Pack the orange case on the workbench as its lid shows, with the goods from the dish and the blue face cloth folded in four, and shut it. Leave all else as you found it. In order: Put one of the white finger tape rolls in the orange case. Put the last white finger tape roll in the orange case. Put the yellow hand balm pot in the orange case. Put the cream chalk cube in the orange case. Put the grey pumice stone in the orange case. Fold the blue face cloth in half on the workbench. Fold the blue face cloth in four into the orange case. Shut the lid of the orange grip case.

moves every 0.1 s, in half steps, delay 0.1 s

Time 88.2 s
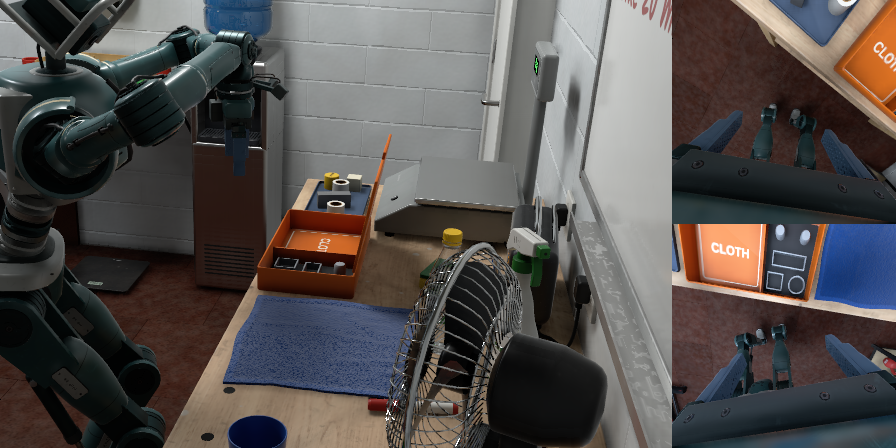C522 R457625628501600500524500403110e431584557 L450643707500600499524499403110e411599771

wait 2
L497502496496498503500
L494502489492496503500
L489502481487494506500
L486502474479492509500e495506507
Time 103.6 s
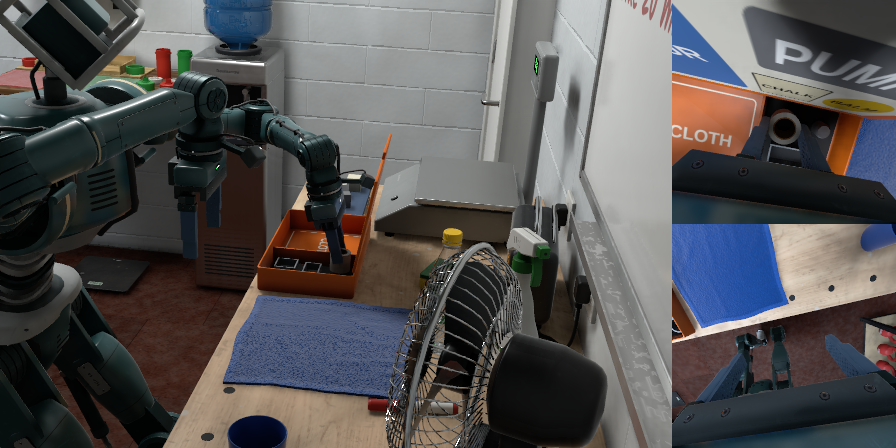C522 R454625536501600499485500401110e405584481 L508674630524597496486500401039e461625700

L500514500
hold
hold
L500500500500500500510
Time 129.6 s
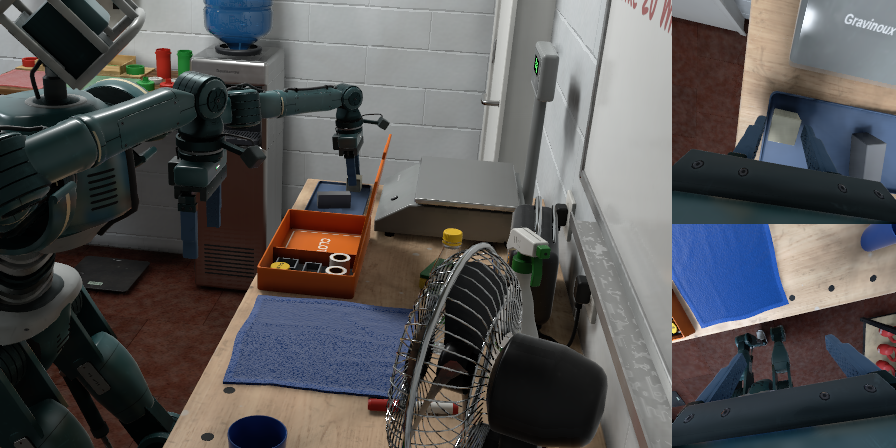C522 R454625536501600499485500401110e405583481 L519677757513599498483500401050e450621714

L500500500500500500480
hold
hold
hold
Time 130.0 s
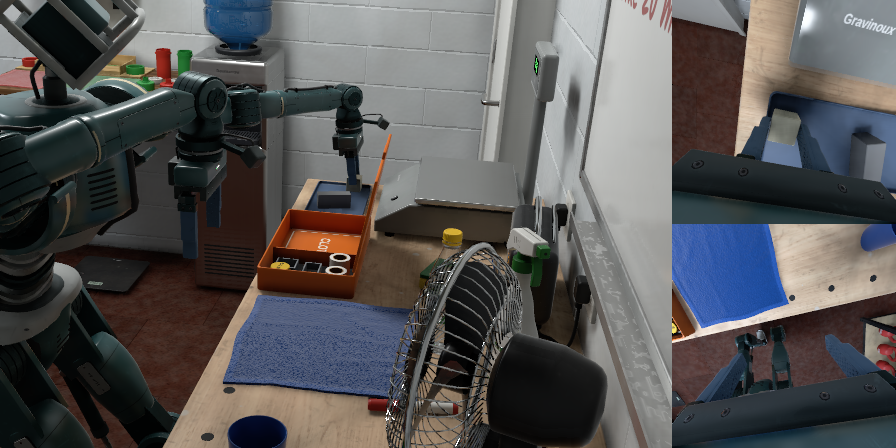C522 R454625536501600499485500401110e405583481 L519677757514599498483500401036e450621714

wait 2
L500496500
L500476500
L500454498
L497436487
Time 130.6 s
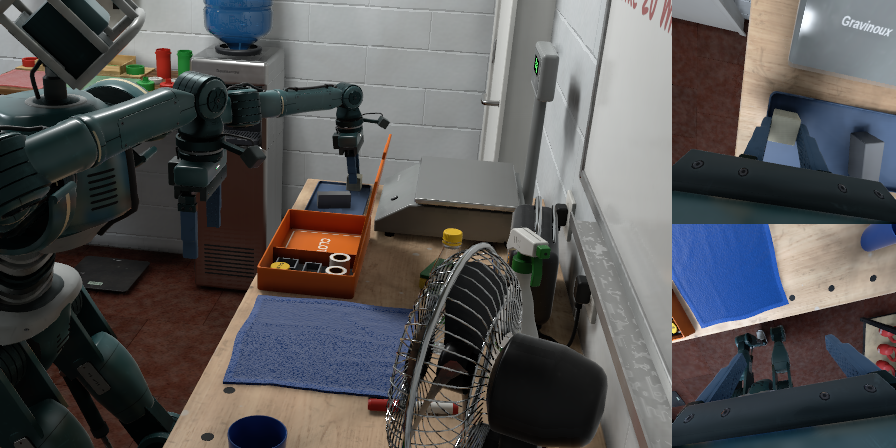C522 R454625536501600499485500401110e405583481 L519675757513599498483500401035e450620714

L491428476e452478545
L486444462500500498500e438488550
L481474445501500496500e434502549
L480494432e440508540
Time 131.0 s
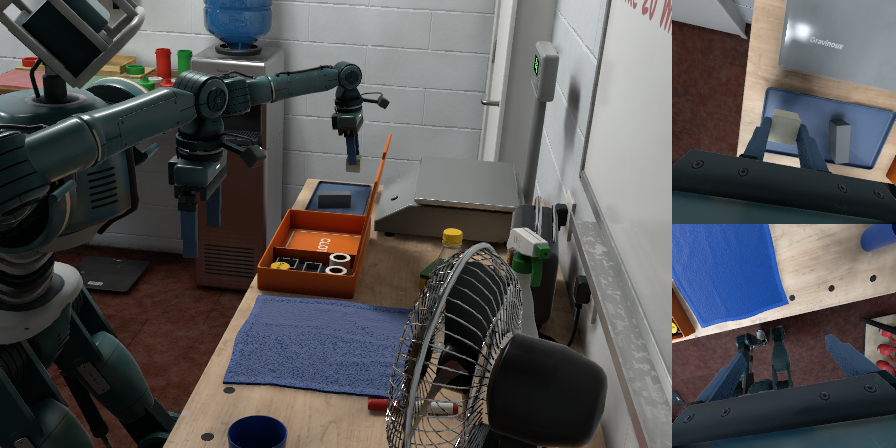C522 R454625536501600499486500401110e405583481 L517662752514599499483501401035e441616722

L476498419501500496500e444504533
L473498406501500496500e449500530
L468498399501500496500
L467500395501500496500
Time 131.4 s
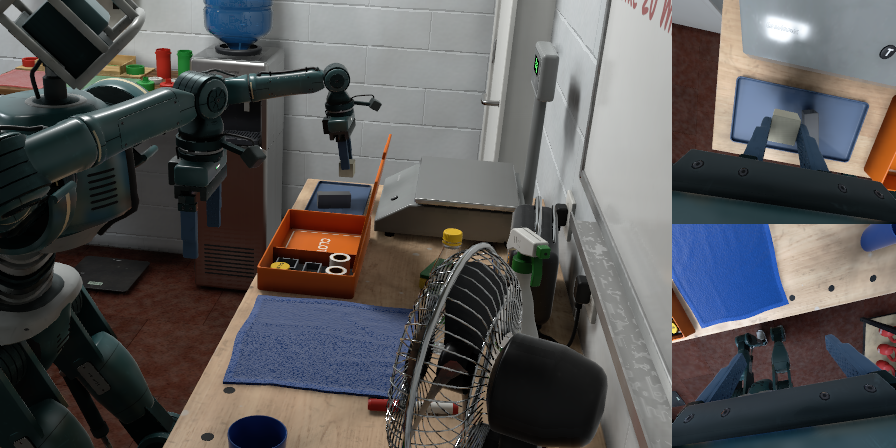C522 R454625536501600499485500401110e405583481 L512661736517599501484504401035e428617730

L469498395501500496500
L469498395501500496500
L469498395501500496500
L469498395501500496500
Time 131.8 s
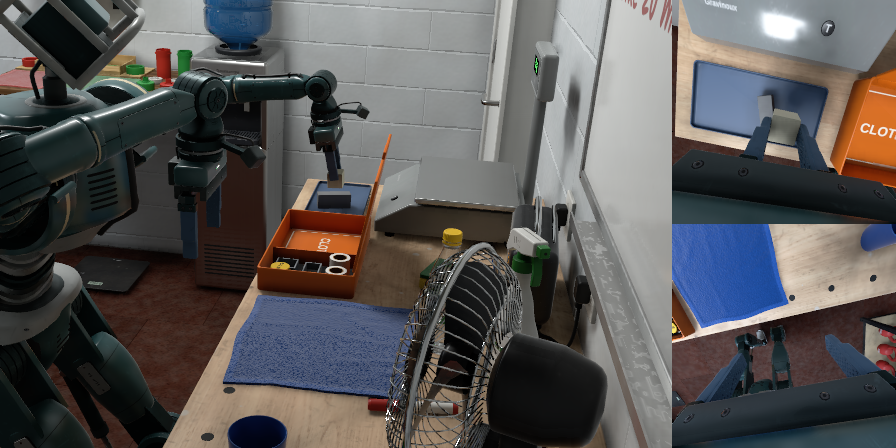C522 R454625536501600499485500401110e405583481 L505660714520598503484506401035e422617732

L469498395503500497500
L469498395503500497500
L471498398503500497500
L469498397501500496500e538498486
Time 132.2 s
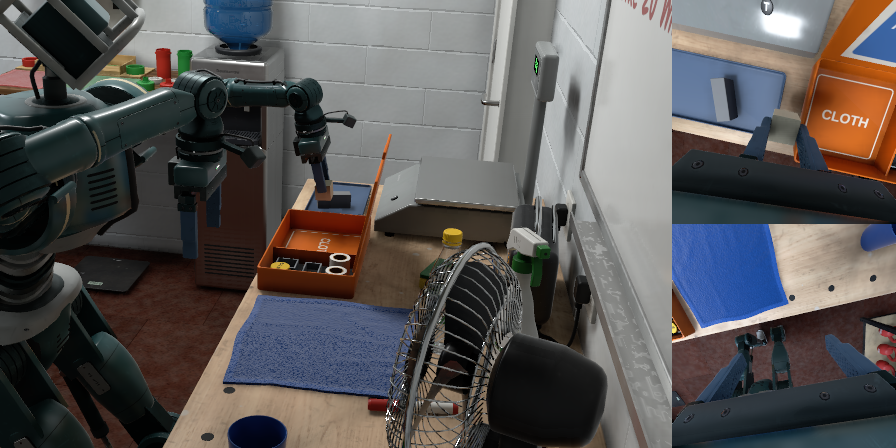C522 R454625536501600499485500401110e405583481 L498660692523597505485509402035e424618731

L469498397501500496500
L469498397503500497500
L469498397503500497500
L469498397501500496500
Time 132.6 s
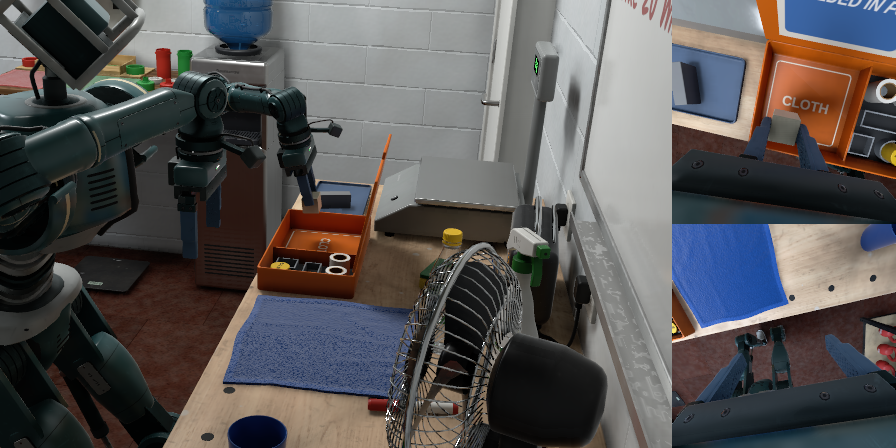C522 R454625536501600499485500401110e405583481 L492659670526596507485511402035e434618727

L469498397501500496500
L467498397503500497500e578496433
L471500406503500497500e570492433
L474502419503500497500
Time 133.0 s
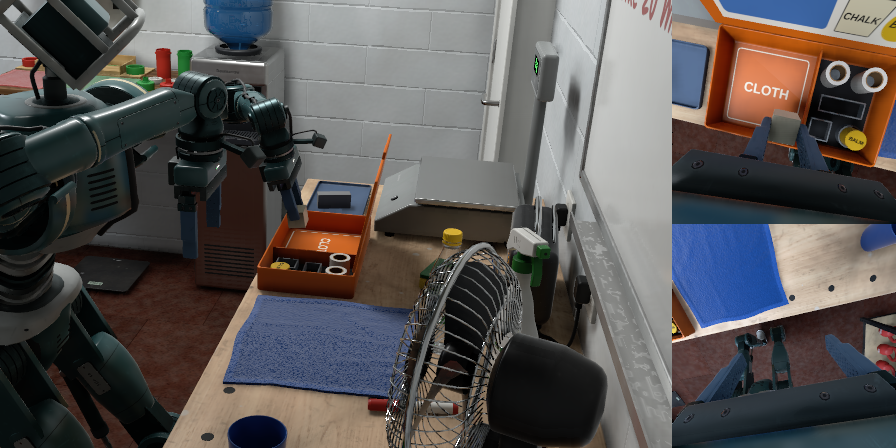C522 R454625536501600499485499401110e405584481 L485659648529595509486513402035e449618715

L480510440501500496500
L488518463
L494516480
hold
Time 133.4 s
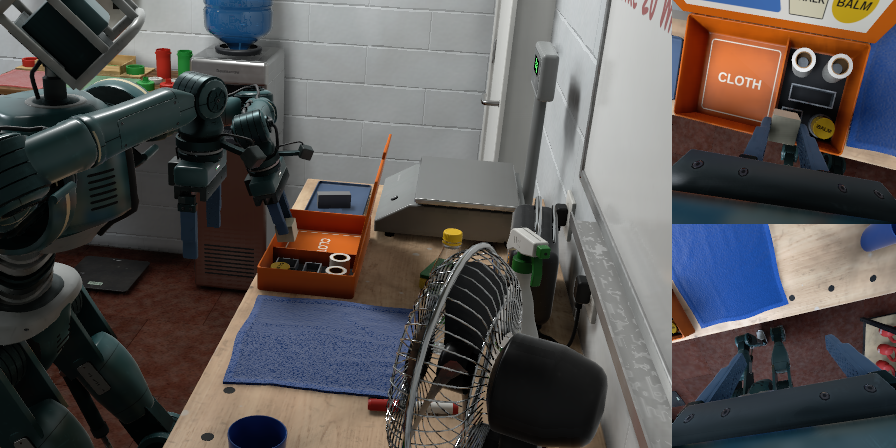C522 R454625536501600499485500401110e405583481 L481660636531595510486515402035e459619704

hold
hold
hold
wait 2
L504514501501500504500
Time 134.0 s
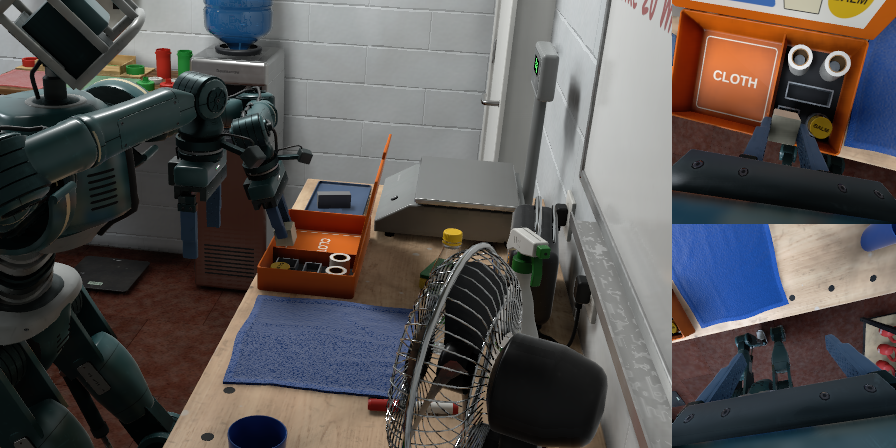C522 R454625536501600499485500401110e405583481 L480662634531595510486515402035e459619703

L506528499501498506500
L504536499
L500534500
L498530500
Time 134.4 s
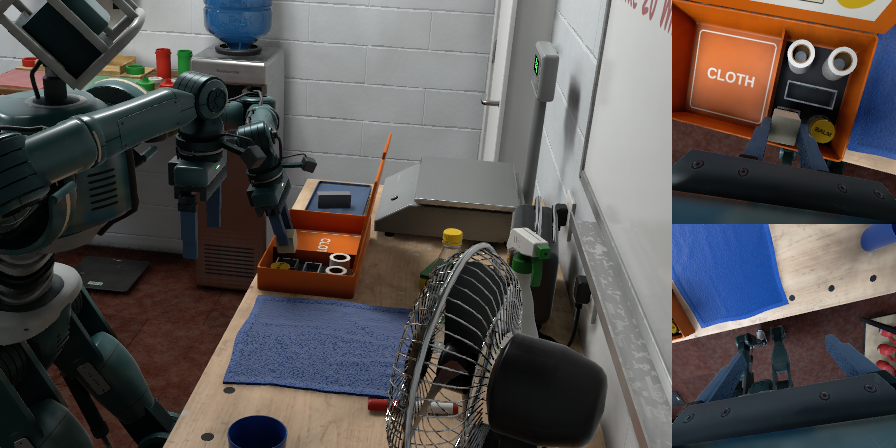C522 R454625536501600499485500401110e405583481 L481667634528595511486515402035e460622703

L498524500
L495518497
L493512494500500502500
L497512497494500509500
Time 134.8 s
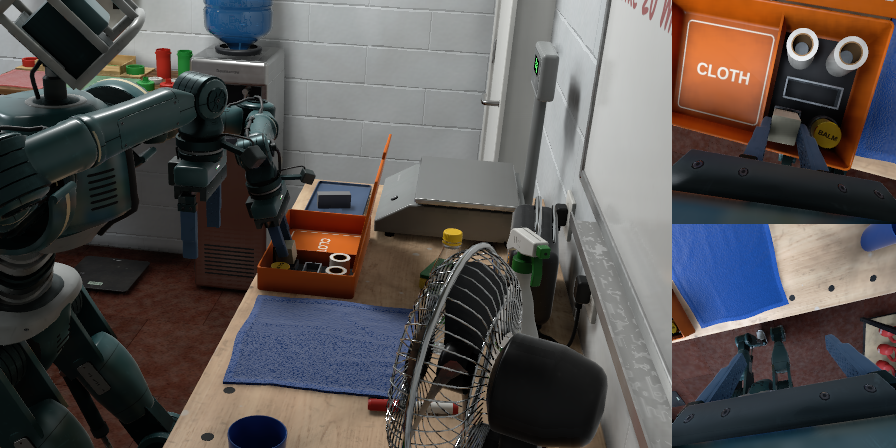C522 R454625536501600499485500401110e405583481 L480672634528595511487515402035e459624703

L502518502488500518500
L505522505482500525500
L505520505482498525500
L503510503488498516500
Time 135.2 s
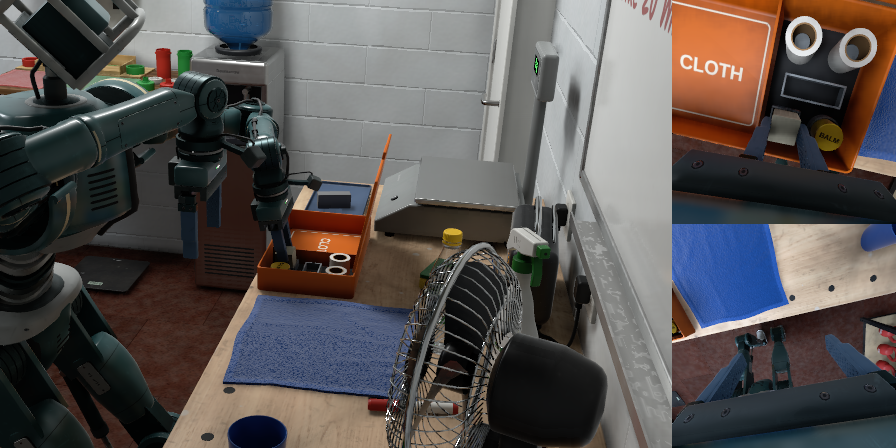C522 R454625536501600499485500401110e405583481 L481675634518598503486506401035e457626706

L502502500495500505500
hold
hold
L500502500500500500510
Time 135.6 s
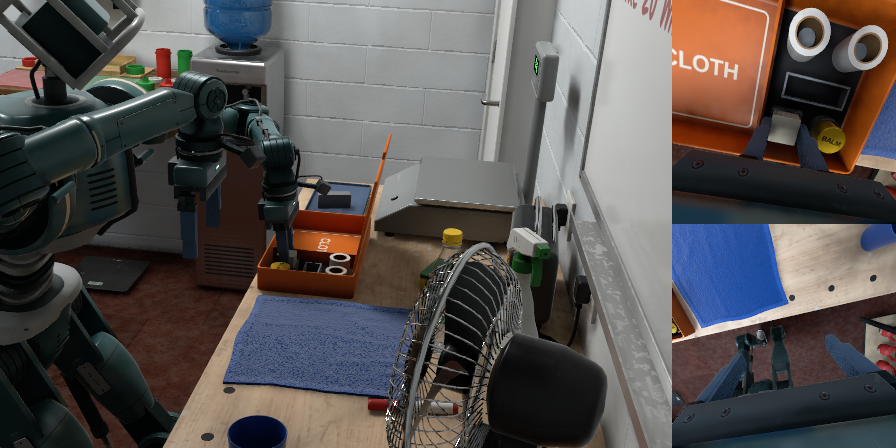C522 R454625536501600499485500401110e405583481 L481677634511599498486500401035e455627708

L500502500500500500504
hold
hold
L500488500
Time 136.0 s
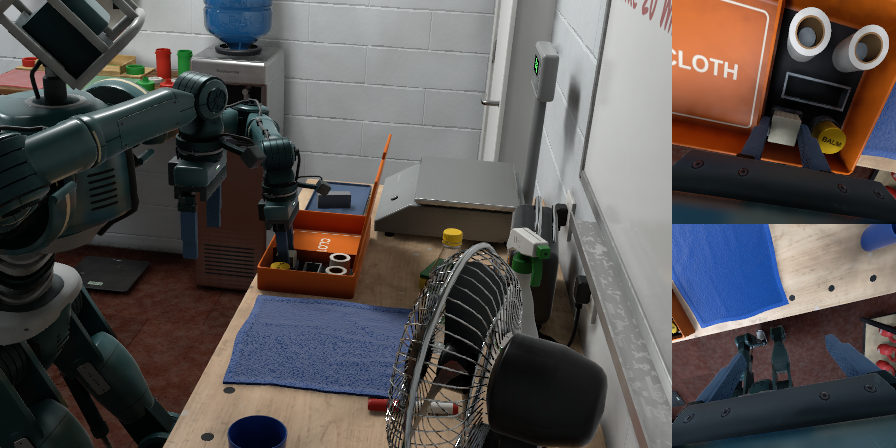C522 R454625536501600499485500401110e405583481 L481677634511599498486500401039e455627708

L500468500
L501448506500502500500
L504438517500508500500
L509450533500516500500
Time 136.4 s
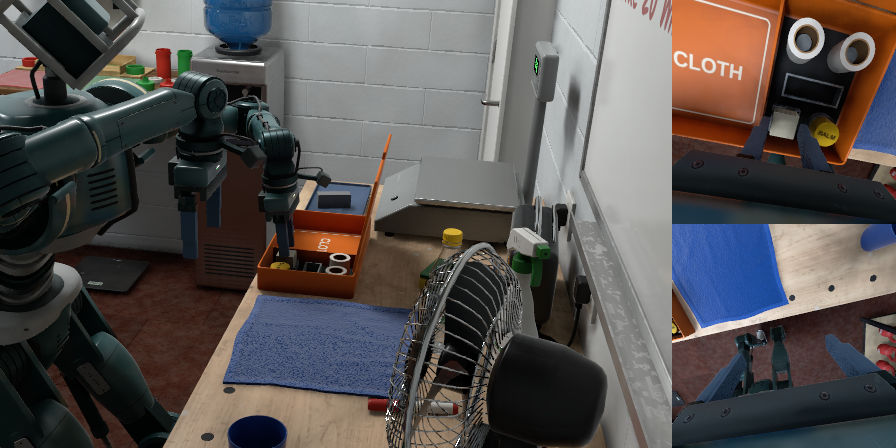C522 R454625536501600499485500401110e405583481 L481671635511599498485500401039e455625708

L514474548500526498500
L516492559498534498540
L517498563498536500540
L519500565500536500540
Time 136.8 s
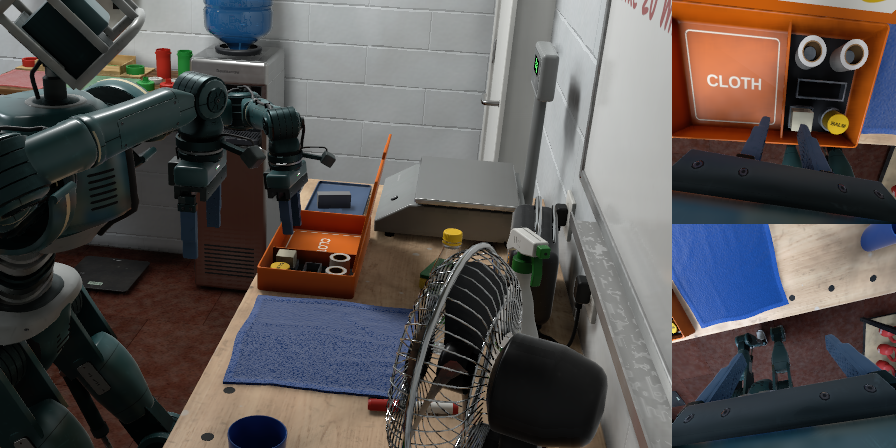C522 R454625536501600499485500401110e405583481 L484664644511599495468499405039e449622715

L519502565500536498540e453492539
L519500565498538498540e454486535
L516500567498538500540
L517500565500536500540
